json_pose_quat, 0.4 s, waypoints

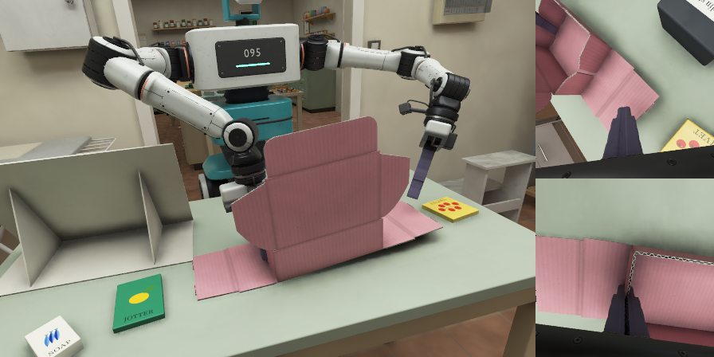R 522 -108 825, 15 8 -99, 4 100 8, 3. L 520 270 885, 14 -42 -89, -69 60 -40, 0. Base. Camera 1078 -257 1230, -89 26 -38, 31 95 -7
{"right": {"position": [0.522, -0.108, 0.825], "rotation": [0.072, 0.023, 0.996, 0.041], "gripper": 0.003}, "left": {"position": [0.520, 0.270, 0.885], "rotation": [0.017, 0.383, -0.895, 0.229], "gripper": 0.000}, "base": [0.000, 0.000, 0.000]}

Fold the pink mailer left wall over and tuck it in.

{"right": {"position": [0.523, -0.109, 0.824], "rotation": [0.074, 0.025, 0.995, 0.066], "gripper": 0.000}, "left": {"position": [0.531, 0.321, 0.864], "rotation": [0.019, 0.252, -0.918, 0.305]}}
